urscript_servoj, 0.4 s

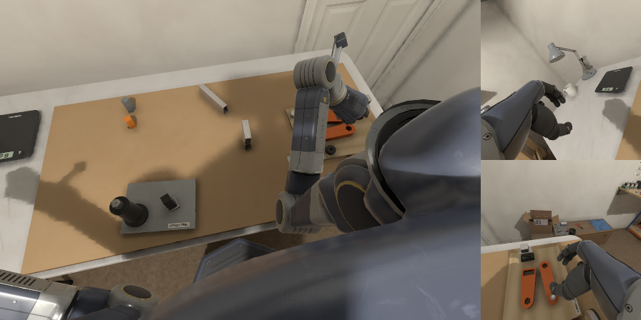R joints 3 15 25 109 -51 -103 100, 337 -490 193, 33 -35 -88, -76 -65 -2, 46, tips 15 19 124, 24 80 126, 6 79 125, -10 40 65, -21 39 59. L joints -2 11 46 111 5 -53 -13, 470 485 232, 42 29 -86, -71 -49 -51, 40, tips 15 -19 125, 24 -74 125, 6 -74 126, -10 -40 66, -21 -39 59. Torso joints 620. Base. Head -27 63. Camera 89 -29 708, 40 -21 -89, -46 -89 0
servoj([0.0511, 0.2620, 0.4446, 1.9031, -0.8950, -1.7982, 1.7445]) # right
rq_move(134) # right
set_thumb([0.015, 0.019, 0.124]) # right
set_index([0.024, 0.080, 0.126]) # right
set_middle([0.006, 0.079, 0.125]) # right
set_ring([-0.010, 0.040, 0.065]) # right
set_little([-0.021, 0.039, 0.059]) # right
servoj([-0.0427, 0.1952, 0.7968, 1.9434, 0.0877, -0.9180, -0.2321]) # left
rq_move(148) # left
set_thumb([0.015, -0.019, 0.125]) # left
set_index([0.024, -0.074, 0.125]) # left
set_middle([0.006, -0.074, 0.126]) # left
set_ring([-0.010, -0.040, 0.066]) # left
set_little([-0.021, -0.039, 0.059]) # left
set_torso([0.620])
set_base([0.000, 0.000, 0.0000])
set_head([-0.4748, 1.0992])

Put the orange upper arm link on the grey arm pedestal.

servoj([0.1431, 0.4225, 0.5276, 1.6873, -0.9002, -1.8350, 1.8704]) # right
rq_move(117) # right
set_thumb([0.014, 0.013, 0.124]) # right
set_index([0.024, 0.080, 0.125]) # right
set_middle([0.006, 0.081, 0.126]) # right
set_ring([-0.010, 0.040, 0.066]) # right
set_little([-0.021, 0.039, 0.060]) # right
servoj([-0.0444, 0.1960, 0.7969, 1.9437, 0.0836, -0.9189, -0.2289]) # left
rq_move(147) # left
set_thumb([0.015, -0.020, 0.125]) # left
set_little([-0.022, -0.039, 0.059]) # left
set_base([0.000, 0.000, 0.0003])
